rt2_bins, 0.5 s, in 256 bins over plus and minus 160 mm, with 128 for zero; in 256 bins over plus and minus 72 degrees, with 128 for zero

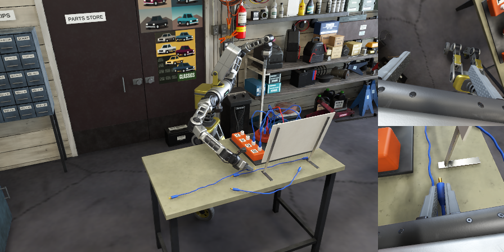R 446 -523 49, 59 51 -63, 72 -68 12, 14. L 325 360 452, 0 0 -100, 0 -100 0, 110. Base. Camera 800 -2093 1151, -39 80 -45, 91 42 -4

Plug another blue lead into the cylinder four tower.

0 112 161 144 98 128 145 254 128 128 128 128 128 128 0 128 128 128
